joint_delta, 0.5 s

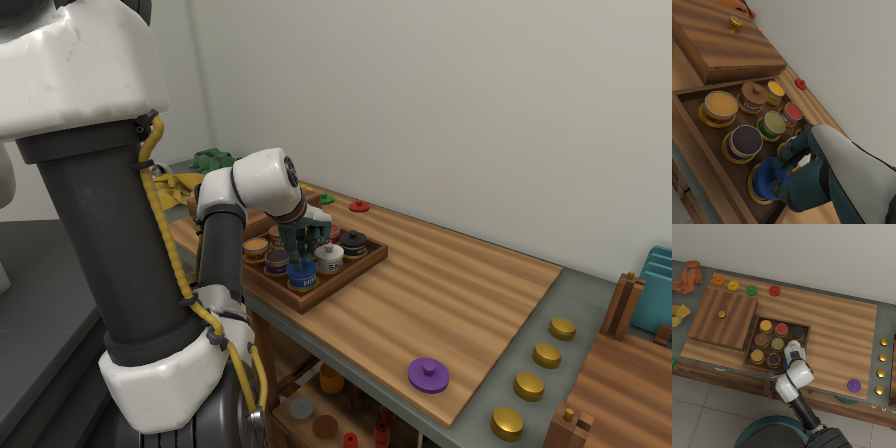R joints -16 8 130 -8 -80 26, 339 -293 81, 0 0 -100, 92 -38 0, 10, tips 15 32 124, 24 58 126, 7 57 125, -10 42 56, -22 42 51. Torso joints 399. Base. Camera -259 -351 456, 89 -1 -45, -3 -100 -3

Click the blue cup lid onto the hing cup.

R502500509499491498490t502516495i498492497m500494497r500499501l500500500 B500500500
